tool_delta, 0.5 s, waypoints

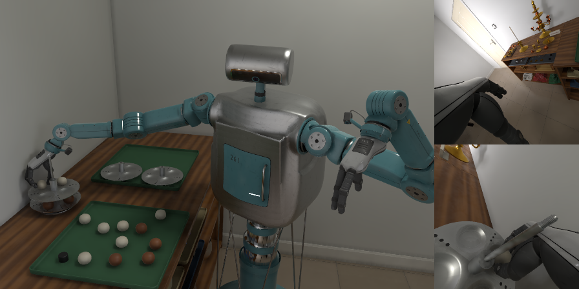R -675 747 1373, 0 100 0, -87 -1 -50, 31, tips 14 23 124, 21 70 125, 5 69 125. L 307 439 777, 0 100 0, 65 0 76, 96, tips 15 12 123, 21 -106 124, 4 -106 125. Base. Camera 841, 1 38 92, 100 -2 0

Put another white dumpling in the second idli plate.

R500501500501500499506t500497500i500504500m500503500 L500500500 B499500500
